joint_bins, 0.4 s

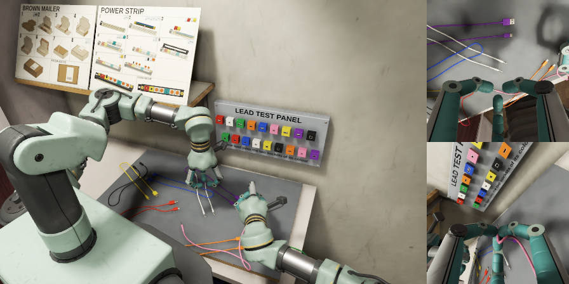R joints 65 42 -95 128 -2 -65 -74, 537 -38 139, 83 53 -18, -15 -10 -98, 2, tips 0 -9 133, 7 5 133, -9 5 132. L joints 104 28 -104 103 -107 95 -34, 480 105 144, -2 -2 -100, 21 -98 2, 18, tips 0 17 132, 15 -8 133, -15 -9 133. Torso joints 324. Base. Camera -73 -357 799, 66 50 -56, 57 -82 -6

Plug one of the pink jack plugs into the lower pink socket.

126 129 143 102 124 108 148 1 128 128 128 128 128 128 128 128 128 129 131 127 135 126 128 132 33 128 128 128 128 128 128 128 128 128 128 128 128 128
